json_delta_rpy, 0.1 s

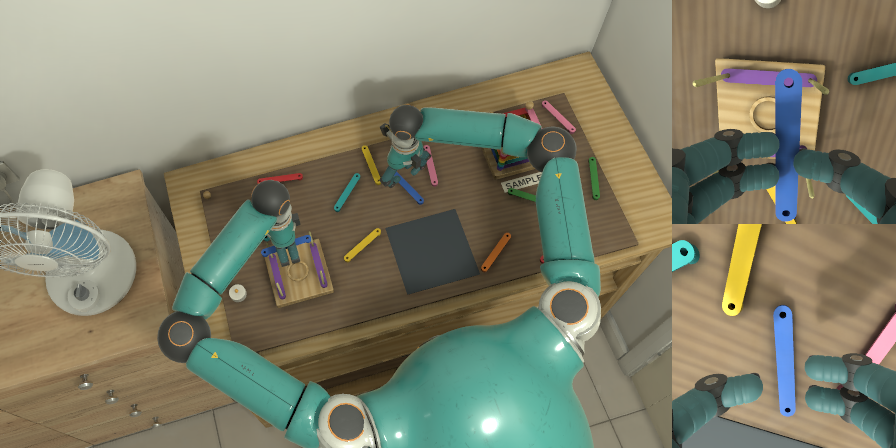R 587 -164 58, 0 0 -100, 22 -98 0, 27, tips 0 -22 129, 12 21 130, -12 21 131. L 516 166 137, 0 0 -100, 98 -18 0, 9, tips 0 15 129, 12 -11 130, -12 -10 130. Base. Camera -129 252 1585, 40 -13 -91, -44 -90 -7

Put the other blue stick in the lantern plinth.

{"right": {"position": {"x": -4.5, "y": -0.9, "z": -12.8}, "grip": 0.22}, "left": {"position": {"x": 9.4, "y": -4.0, "z": -3.9}, "rotation": {"roll": 0.0, "pitch": 0.0, "yaw": -1.0}, "grip": 0.00}}
